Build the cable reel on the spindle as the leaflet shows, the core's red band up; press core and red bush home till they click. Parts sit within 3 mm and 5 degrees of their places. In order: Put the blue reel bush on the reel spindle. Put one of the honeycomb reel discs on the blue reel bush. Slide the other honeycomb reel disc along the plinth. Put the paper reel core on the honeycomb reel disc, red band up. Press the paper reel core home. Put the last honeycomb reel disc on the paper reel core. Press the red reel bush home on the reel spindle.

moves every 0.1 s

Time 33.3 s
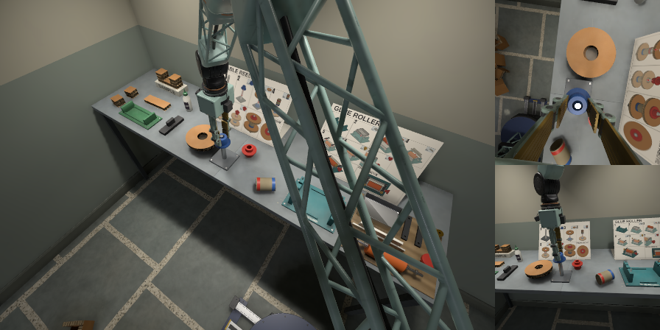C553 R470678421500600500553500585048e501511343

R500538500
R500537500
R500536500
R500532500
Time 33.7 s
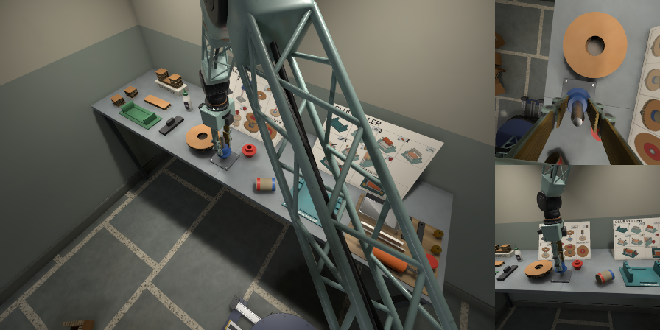C553 R470695421501600499553500585048e499522348

R500527500
R500520499
R500514499
R500507500
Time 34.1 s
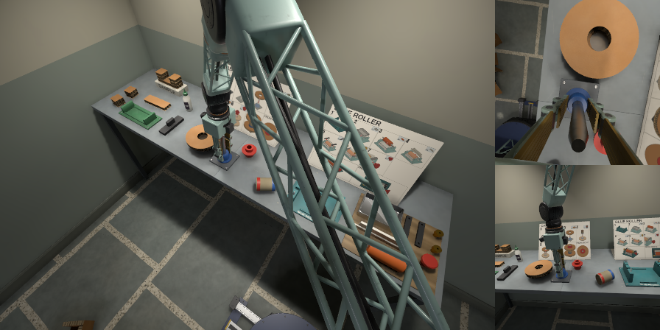C553 R470704421500600500553500585048e497528351

hold
hold
R500501500500500500540
R500500500500500500540
R500500500500500500540
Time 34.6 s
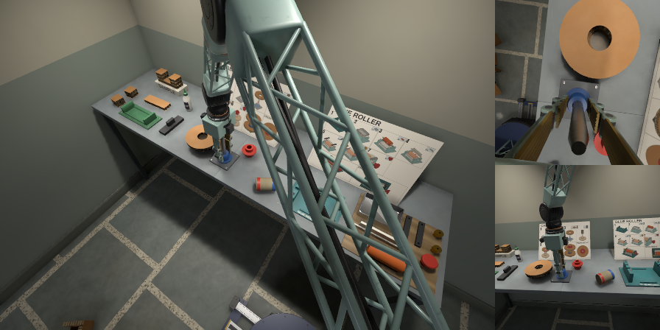C553 R470704421500600500553500585056e497528351

R500498500500500500540
R500491500500500500540
R499484502500500500540
R491476508500500500540
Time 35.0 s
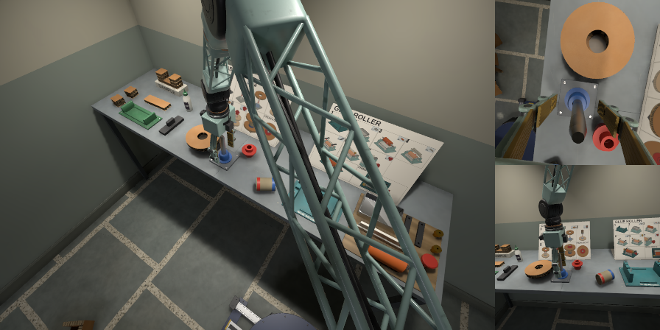C553 R469699421500600500553500585113e498526350

R482472516500500500540
R472475525499500500540
R466485532499500500540
R462497535500500500527
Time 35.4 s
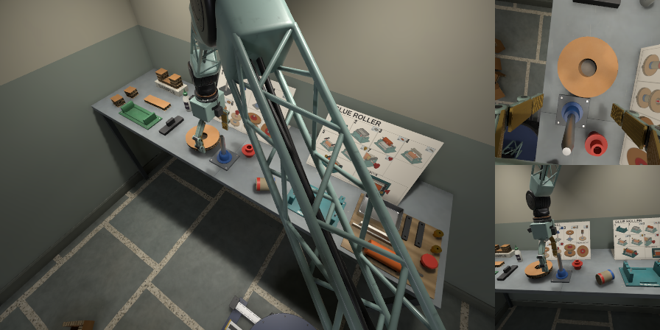C553 R457690432500600499553501585171e494528349

R462504534
R464510533
R469517529
R479519519
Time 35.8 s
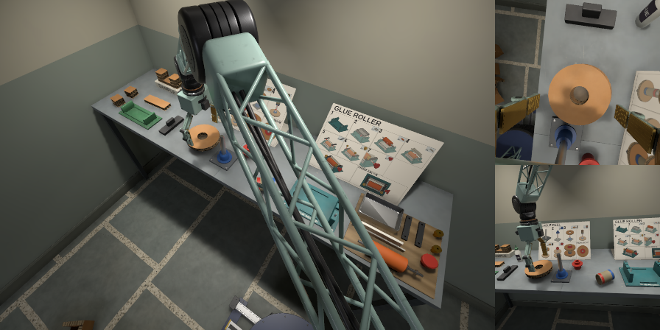C553 R443695445501600498553501585176e486547354

R489517510
R496510505
hold
R500501500
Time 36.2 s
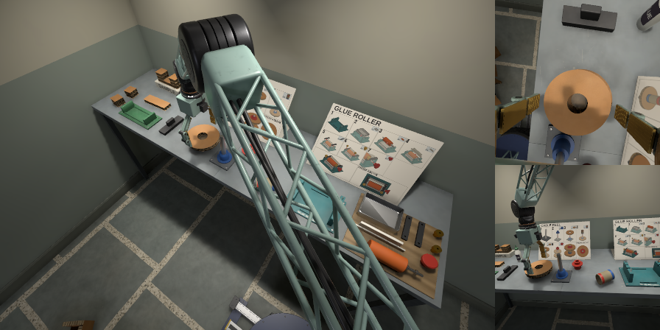C553 R441698447500600500553500585176e484553356

hold
hold
hold
hold
hold
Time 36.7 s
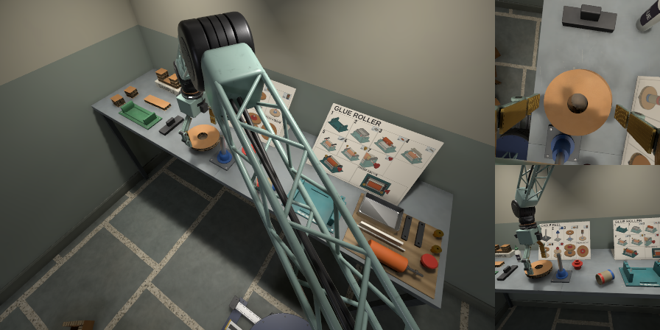C553 R441698447500600500553500585176e484552355

R500506501
R499512501
R499515501
R499512501
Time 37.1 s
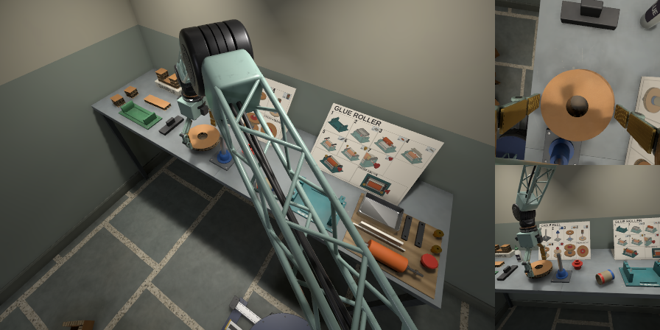C553 R441703447500600500553500585176e484556356

R500507500
hold
hold
hold
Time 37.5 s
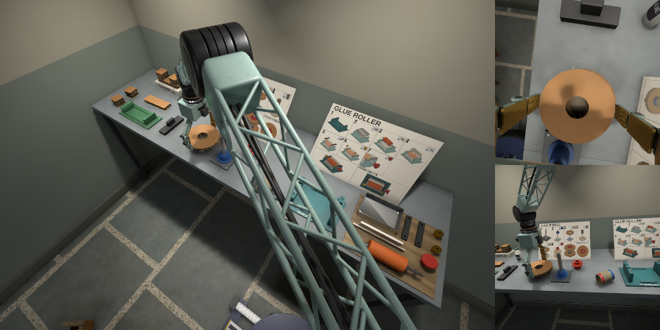C553 R441704447500600500553500585176e484557357

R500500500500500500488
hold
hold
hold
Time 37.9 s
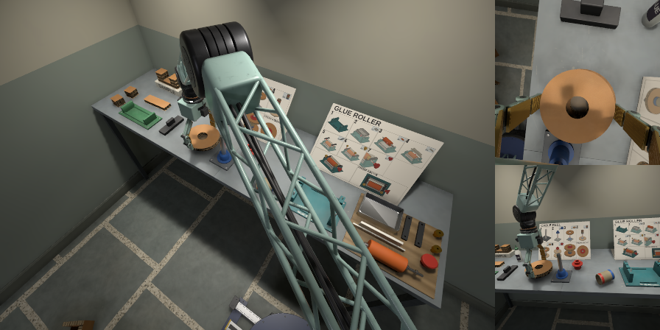C553 R441704447500600500553500585166e484557357

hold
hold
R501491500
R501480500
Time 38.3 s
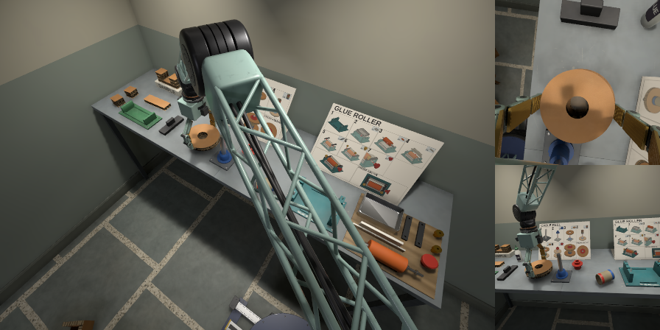C553 R441702447500600500553500585165e484556356

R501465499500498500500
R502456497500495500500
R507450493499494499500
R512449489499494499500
